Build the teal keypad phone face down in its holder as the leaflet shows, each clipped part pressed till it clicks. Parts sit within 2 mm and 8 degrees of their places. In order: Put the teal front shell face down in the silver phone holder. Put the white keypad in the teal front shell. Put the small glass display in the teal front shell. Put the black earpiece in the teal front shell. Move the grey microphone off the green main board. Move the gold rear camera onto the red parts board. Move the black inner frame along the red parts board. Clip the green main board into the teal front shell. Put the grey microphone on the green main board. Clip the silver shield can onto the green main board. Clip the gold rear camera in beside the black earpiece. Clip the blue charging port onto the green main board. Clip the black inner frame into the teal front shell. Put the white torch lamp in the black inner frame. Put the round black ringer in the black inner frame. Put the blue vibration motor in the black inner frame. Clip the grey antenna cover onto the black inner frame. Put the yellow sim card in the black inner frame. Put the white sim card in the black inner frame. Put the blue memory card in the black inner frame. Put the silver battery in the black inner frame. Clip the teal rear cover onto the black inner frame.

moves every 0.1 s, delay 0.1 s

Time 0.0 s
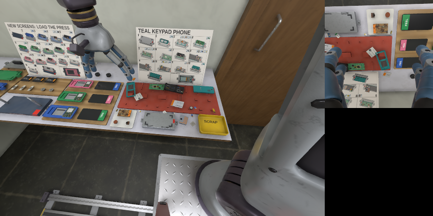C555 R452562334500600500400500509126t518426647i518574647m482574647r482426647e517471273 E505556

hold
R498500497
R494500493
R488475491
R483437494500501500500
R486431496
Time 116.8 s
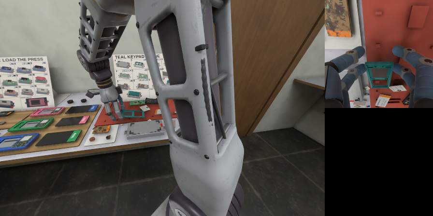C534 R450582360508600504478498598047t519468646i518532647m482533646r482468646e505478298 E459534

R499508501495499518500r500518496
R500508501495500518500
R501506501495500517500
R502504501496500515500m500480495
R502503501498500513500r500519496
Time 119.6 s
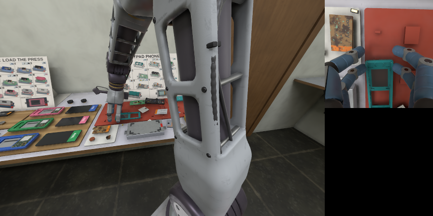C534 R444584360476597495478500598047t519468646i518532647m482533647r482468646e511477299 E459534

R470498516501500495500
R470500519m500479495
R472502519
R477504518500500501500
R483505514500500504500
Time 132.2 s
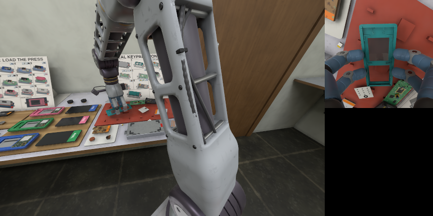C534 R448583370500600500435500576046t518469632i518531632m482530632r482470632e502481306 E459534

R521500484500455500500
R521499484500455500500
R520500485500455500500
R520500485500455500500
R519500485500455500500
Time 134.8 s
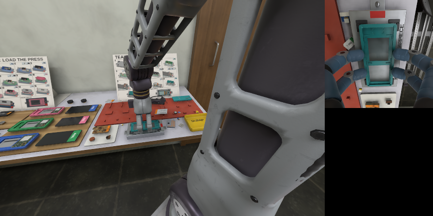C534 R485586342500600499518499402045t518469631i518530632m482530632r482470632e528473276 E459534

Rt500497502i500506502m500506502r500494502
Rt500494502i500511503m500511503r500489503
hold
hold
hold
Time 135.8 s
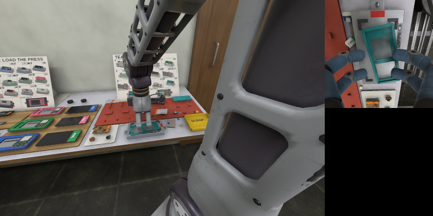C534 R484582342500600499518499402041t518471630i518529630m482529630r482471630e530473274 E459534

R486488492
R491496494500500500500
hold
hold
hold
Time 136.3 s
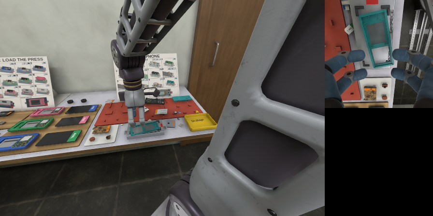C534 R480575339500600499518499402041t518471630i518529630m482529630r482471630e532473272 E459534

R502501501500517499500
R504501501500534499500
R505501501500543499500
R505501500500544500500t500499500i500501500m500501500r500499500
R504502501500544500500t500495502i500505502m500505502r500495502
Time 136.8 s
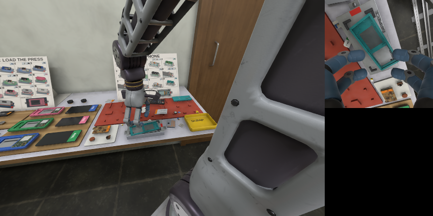C534 R481576339500600499473499404041t518471630i518529630m482529630r482471630e532473272 E459534

R504502501500544499500
R503503501500544499500t500497502
R503503500500544499500t500499501r500499501
R503503500500544500500
R503503501499544500500
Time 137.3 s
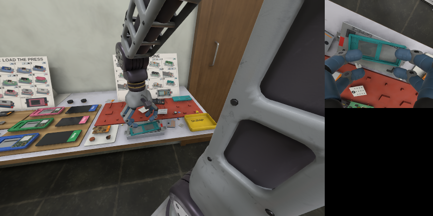C534 R483577340501600499414500450051t518467633i518533632m482533632r482467632e531473272 E459534

R502503501499545500500
R502504501500544500500
R502504500500544500500
R502504500500544500500
R501504500500544500500
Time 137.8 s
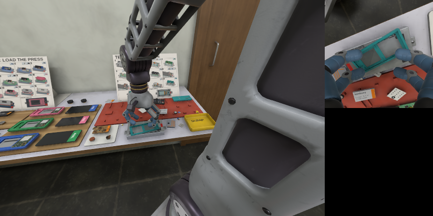C534 R484579340499600498403500525051t518467633i518534632m482533632r482467633e531473272 E459534

R501504500500544500500
R501505500500544501500
R501506500499543501500
R501507500499537500500
R501508501500528500500
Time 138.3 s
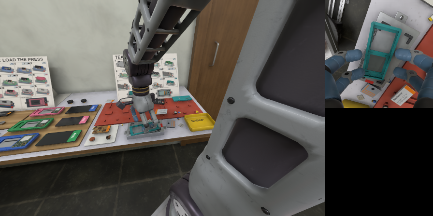C534 R484581340497600498447500585051t518467633i518534632m482533632r482467633e531473272 E459534

R501506500500516500500
hold
hold
hold
R500501500
R499504500
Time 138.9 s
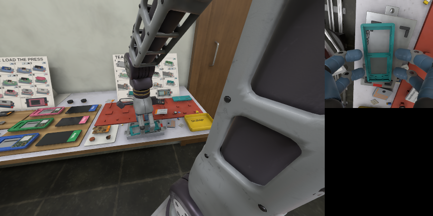C534 R485583340497600499464500593051t518467633i518534632m482533632r482467633e530473273 E459534

R499506500501500500500
R500506500
R500506500
R500506500t500501498i500499498m500499498r500501498
R500505500t500503498i500496499m500496499r500504499
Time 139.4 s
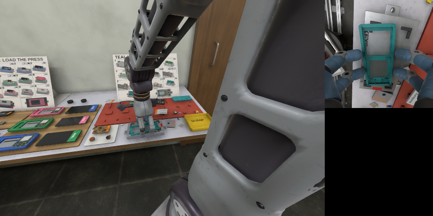C534 R484586340497600500464499593051t518467633i518533632m482533632r482467633e530473274 E459534

Rt500505498i500492498m500493498r500507498
R500502500t500500499i500500499m500500499r500500499
Rt500500501i500499499m500499499r500502499
Rt500503500i500496499m500496499r500505499
hold
Ri500495499m500495499r500505499
Rt500504499
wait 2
R500500500
R500497500
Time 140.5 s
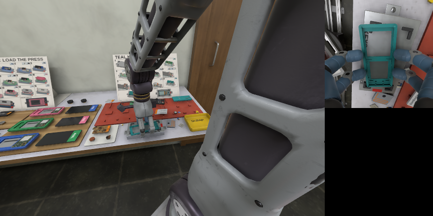C534 R484587340497600499464499593047t518468631i518531631m482531631r482469631e529473274 E459534

R500493500
R500491500i500494498m500494498r500506498
R500493500
Rt500505498i500492497m500492497r500508497
hold
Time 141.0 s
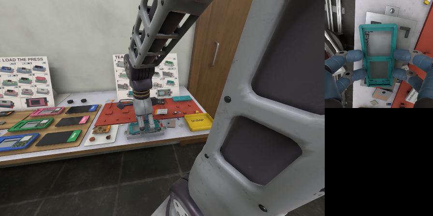C534 R484584340497600499464499593047t518468631i518531631m482531631r482469631e530473273 E459534

Rt500507498i500490497m500490497r500510497
hold
R500501503500505499500t500508497i500488496m500488496r500511496
R502502507500515497500
R502502509500518497500t500509496i500486495m500486495r500513495
R502501505501511498500
Rt500510496i500484494m500484494r500515494
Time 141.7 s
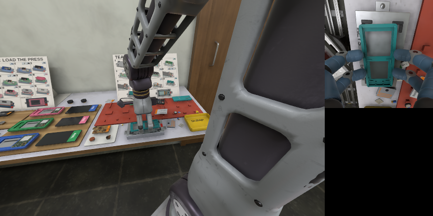C534 R485584342500600500479500598047t518469631i518531631m482531631r482469631e529473275 E459534

R500500500
hold
hold
R500502500
R500505500
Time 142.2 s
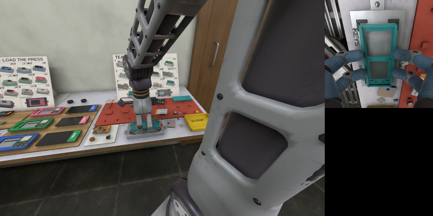C534 R485585343500600501482500598047t518469631i518531631m482531631r482469631e529473275 E459534

R500506499
R500505499
R500504500
hold
hold
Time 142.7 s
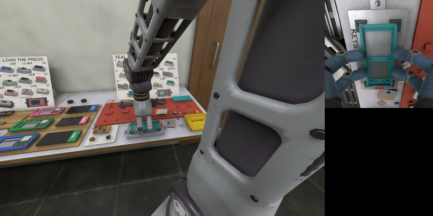C534 R485587342501600501482500598047t518469631i518531631m482531631r482469630e528473276 E459534

R500503500
R500505500
R500506500
R500508500
R500510500499500500500
R500511500
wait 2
R500505500
R500501500t500508499i500488497m500488497r500513497
R500500500t500503499i500496499m500496499r500505499
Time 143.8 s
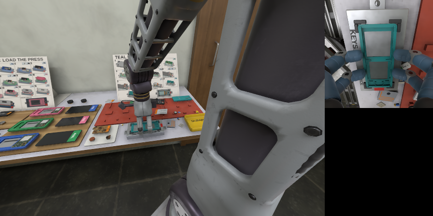C534 R485588343500600500482500598047t518468630i518531630m482530630r482468630e528473277 E459534

R500500500t500499500i500501500m500500499r500500501
R500497500t500499500m500501500r500499501
R500494500i500501501m500501501r500499502
Rt500498503i500503503m500503503r500498503
R500498500i500503504m500503504r500498503
Rt500499503r500498502
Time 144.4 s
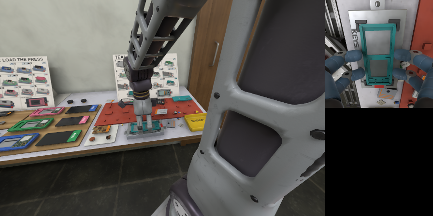C534 R485586343500600500482500598050t518466631i518532631m482532631r482467632e528473276 E459534

Ri500501502m500501502
hold
R499498502t500505496i500496496m500496496r500504496
R499494506500498500500t500503497i500498499m500498499r500503499
R497493517500492500500t500505498i500493499m500493499r500507499
R493495531500485500500t500500499i500499499m500499499r500501499
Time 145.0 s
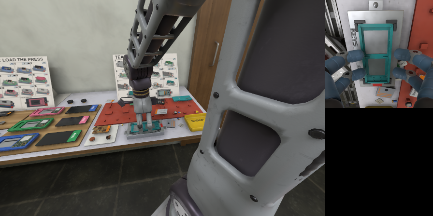C534 R485584344500600500480500598047t518469631i518532633m482532632r482468632e528473276 E459534

R490499547500478499500t500499502i500498499m500498499r500502499
R488500558500471500500t500504499i500491495m500491495r500509495
R487501561501469500500t500501499i500500499m500500499r500500499
R488502556501472500500
R491505542501479500500i500505501
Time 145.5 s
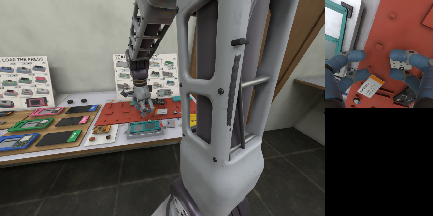C534 R479583369500600500440500580039t518471631i518526630m482526630r482474630e519475294 E459534

R495510527501486500500
R497510513501493500500
Rm500501500
hold
hold
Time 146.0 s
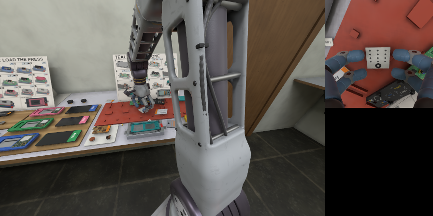C534 R477587380501600500427500569044t518470630i518530631m482529630r482471630e513479306 E459534

hold
R500502500
R500504500
R500506500
R500506499
R500506500
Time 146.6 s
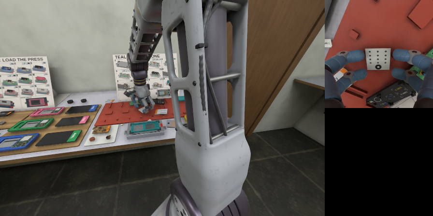C534 R477588379501600501427500569044t518470630i518530631m482530630r482471630e513479306 E459534

R500505500
hold
R500501500
hold
Rt500504500i500497500m500497500r500503500
Rt500506500i500495500m500495500r500505500
